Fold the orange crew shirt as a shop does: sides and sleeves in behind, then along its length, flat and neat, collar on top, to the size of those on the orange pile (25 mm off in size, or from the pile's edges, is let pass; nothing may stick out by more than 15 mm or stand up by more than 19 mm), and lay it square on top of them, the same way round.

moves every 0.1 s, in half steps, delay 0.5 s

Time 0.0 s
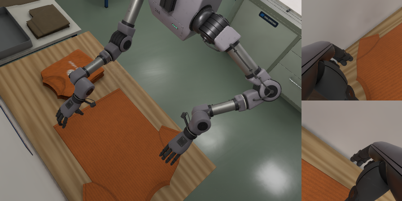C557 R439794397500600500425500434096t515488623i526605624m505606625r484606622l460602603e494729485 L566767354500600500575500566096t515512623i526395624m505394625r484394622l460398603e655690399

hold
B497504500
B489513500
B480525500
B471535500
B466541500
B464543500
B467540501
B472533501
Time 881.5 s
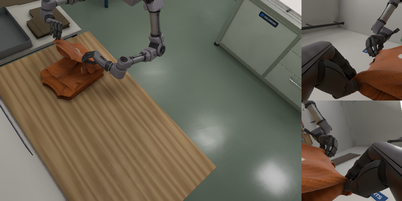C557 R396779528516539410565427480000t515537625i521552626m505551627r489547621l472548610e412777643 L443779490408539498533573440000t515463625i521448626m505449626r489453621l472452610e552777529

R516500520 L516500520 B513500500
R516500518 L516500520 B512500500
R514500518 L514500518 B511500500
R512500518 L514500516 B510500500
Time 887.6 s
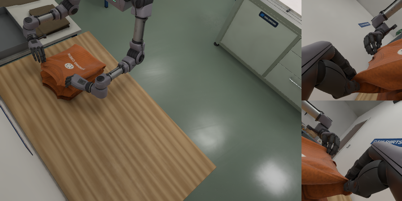C557 R375805502532568434541427445000t515537625i521552626m505551627r489547621l472548610e400779605 L422805464429568517562573471000t515463625i521449626m505449626r489453621l472452610e518779509

R494518492504500496500 L494518490502500498500
R496516492504500498500 L496518494504500498500
R498516494 L498516494504500496500
R498516496502500498500 L500516496
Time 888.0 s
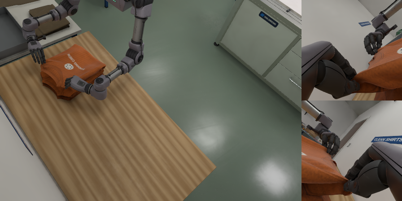C557 R374809500533569435540428444000t515537625i521552626m505551627r489547621l472548610e399778601 L421809463430568519563573473000t515463625i521449626m505449626r489453621l472452610e515778507

R498516496504500498500 L500516496502498498500
R498514496504500498500 L498514496502498498500
R498514496 L498514494502500496500
R498516496502500498500 L498516494
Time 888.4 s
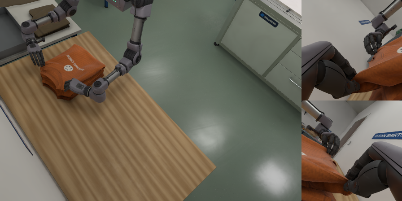C557 R373813499535570437538428442000t515537625i521552626m505551627r489547621l472548610e398777598 L420813461431569521564572474000t515463625i521449626m505449626r489453621l472452610e512777505

R498514496504500498500 L498514496502500498500
R498508498 L500508498
hold
hold
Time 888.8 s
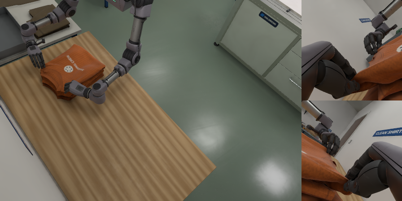C557 R373816498536570438537429441000t515537625i521552626m505551627r489547621l472548610e397777596 L420816460432570522566572476000t515463625i521449626m505449626r489453621l472452610e511777504

hold
Rt504528488i499485494m500491495r500503501l499503500 Lt503473489i499515494m500507496r500497501l499497500
Rt502510495i500501499m500506498r499509501l498510501 L500500498t502491496i500498500m500494499r499491501l498490501
Rt500488499i502518500m500517499r498525501l495523501 Lt501512499i502481500m500478501r498475501l495477501
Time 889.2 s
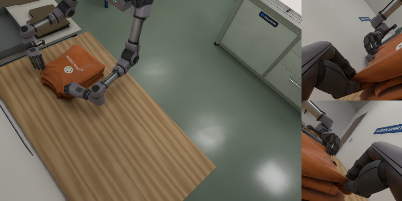C557 R372818497537571440537430439000t515537625i521552626m505551627r489547621l472548610e396776594 L419819460433571523567571477000t515463625i521449626m505449626r489453621l472452610e509776503

Rt500479499i502523499m500520499r497530501l495525500 Lt500520499i502476499m500477499r498473500l495475500
Rt500474500i502523498m500515498r498520499l497516499 Lt500525500i502477498m500481499r498481499l496483499
Rt500486500i501512499m500512499l499507499 Lt500514501i501488499m500492499r499491499l498492499
Rt500496500i500504500l499504499 Lt500504501i500497500l499496499
hold
Rm500501500 Ll500499500
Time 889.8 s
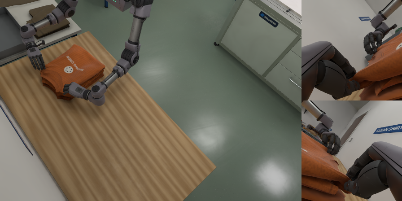C557 R372819497536571440537430439011t515535624i522561626m505562626r488563623l468564611e396776594 L419819459433571523567571477014t516466624i522439626m505435627r488437623l468436611e509776503

Rt500501500
hold
R498500500
L502500500
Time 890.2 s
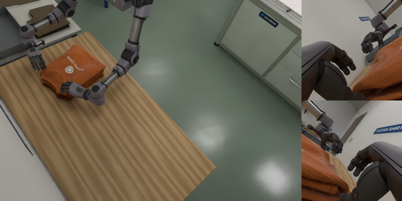C557 R372818497536571440537430439046t515516624i523578625m505577625r487577621l466576609e396776594 L419819459433571523567571477047t515484625i523423625m505423625r487423622l466423609e509776503

R498498502 L502498498
hold
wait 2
R498500500 L502498500
R498498502
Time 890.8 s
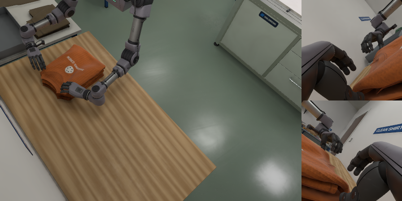C557 R372818498536571440537430439045t515517624i523577625m505577625r487577621l466577609e396776594 L419819459433571523567571477046t515484625i523423625m505423625r487423622l466423610e509776503

L502500498
hold
L500498498
R496498502 L504496498
R490494508 L508494494500500498500
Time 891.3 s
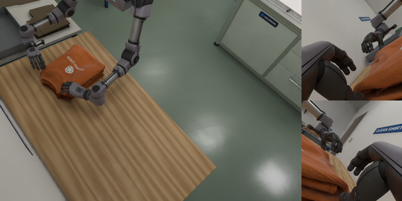C557 R372818498536571440537430439045t515517624i523577625m505577625r487577621l466577609e396776594 L420818459433571523567571477046t515484625i523423625m505423625r487423622l466423610e509776503

R488492510 L512494490
R486494510502500502500 L512494490500500498500
R488494508 L512492490
R488492510502500502500 L512492490498500498500
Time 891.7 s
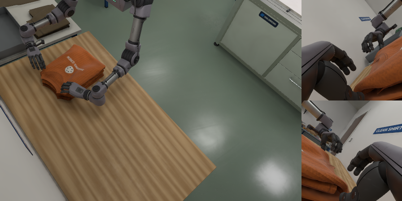C557 R371818498536571440537430439045t515517624i523577625m505577625r487577621l466577609e396776595 L420818459433571523567571477046t515484625i523423625m505423625r487423622l466423610e510776502

R488492510 L514494490
R486492510502500500500 L514494490500500498500
R488486510506498502500 L510488490498502494500
R492478506512494508500 L506478494494506486500
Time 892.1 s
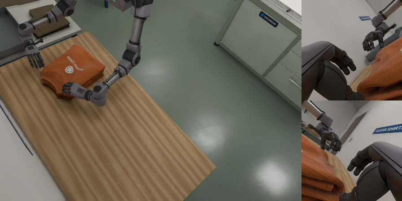C557 R369816500536572440537431438045t515517624i523577625m505577625r487577621l466577609e394776596 L423816457434572523568570477046t515484625i523423625m505423625r487423622l466423610e512775501

R496472504516492512500 L506470496494508482500
R496468502516492512500 L506468496494510482500
R496470504516492510500 L504470496492510482500
R496468504516490510500 L502468498492510482500
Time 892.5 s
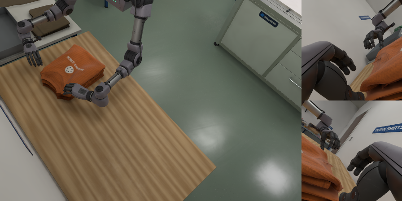C557 R366815502535573442538432437045t515517624i523577625m505577625r487577621l466577609e393775598 L425815455435573522569568476046t515484625i523423625m505423625r487423622l466423610e514775500

R498476502512492508500 L502476500494506486500
R500490500506496504500 L502490500498502492500
L502498500
R500500502
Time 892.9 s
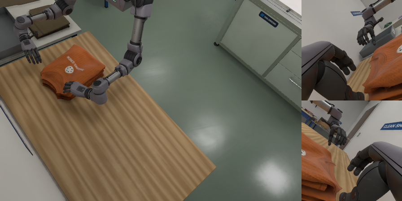C557 R365808504532583454547444432045t515517624i523577625m505577625r487577621l466577609e392775597 L427808453448583522576556467046t515484625i523423625m505423625r487423622l466423610e513774499

hold
Lt504498500i500496500
Lt529483498i502481499m500489502r500495501l500499500
Lt549461485i504459491m500467501r498480501l498492499
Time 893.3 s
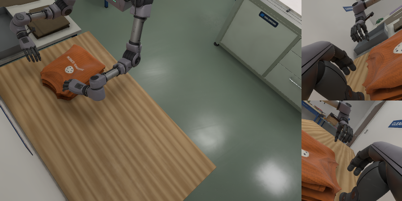C557 R365805505530587460552450431045t515517624i523577625m505577625r487577621l466577609e392774595 L428805453455587521579550464046t515484625i523423625m505423625r487423622l466423610e511774499

Lt548442468i506443476m500444491r496460495l496479494
Lt520434456i505455474m500445482r495445481l492464482
Lt488446463i503476482m500463481r495455477l493466479
Lt482470479i501492492m500485489l495479485
Lt488489493i500497496m500490490r499490490l498491491
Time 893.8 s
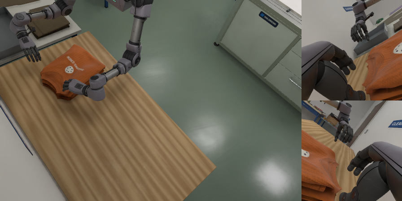C557 R365805505530587460552450431045t515517624i523577625m505577625r487577621l466577609e392774595 L428805453455587521579550464046t524480625i524417626m505420626r486422622l466422610e511774499

Lt496497498m500493493l499496496
Rt504502501i500503500m500501500
Rt529517498i502520499m500513503r500505501l500501500
Rt549539486i504541491m500539500r498520501l498509499
